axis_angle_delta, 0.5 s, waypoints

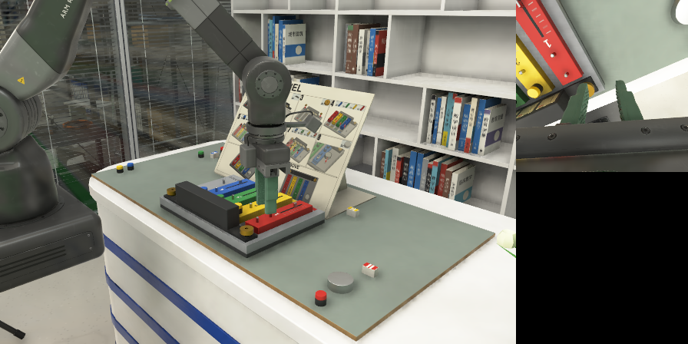R 408 -306 121, 0 1 -100, -37 -93 -1, 34. Base. Camera -120 -880 465, 62 70 -34, 75 -67 -1

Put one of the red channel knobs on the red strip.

position: -3.1 -13.9 -1.0; rotation: -0.02 0.03 -1.00 7.2
base: 0.0 0.0 0.0
